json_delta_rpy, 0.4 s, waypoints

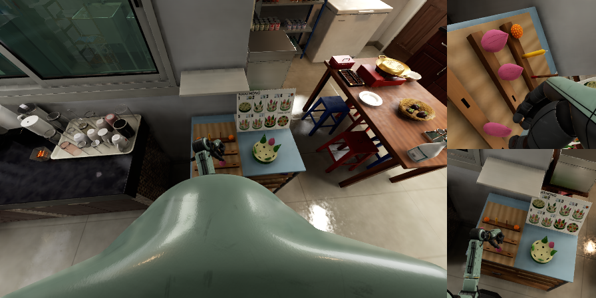R 529 -31 117, -25 -51 -82, 96 0 -29, 21, tips 20 36 149, 31 76 150, 8 76 150, -14 49 80. Camera 97 -6 952, 50 -4 -86, -8 -100 0

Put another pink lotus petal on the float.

{"arm": {"position": {"x": -12.2, "y": 0.0, "z": -41.9}, "rotation": {"roll": 0.6, "pitch": 0.0, "yaw": -0.1}, "thumb": {"thumb_x": 0.1, "thumb_y": 1.0, "thumb_z": 0.0}, "index": {"index_x": 0.0, "index_y": -1.5, "index_z": 0.0}, "middle": {"middle_x": 0.0, "middle_y": 0.1, "middle_z": 0.0}, "ring": {"ring_x": 0.0, "ring_y": 0.0, "ring_z": 0.1}}}
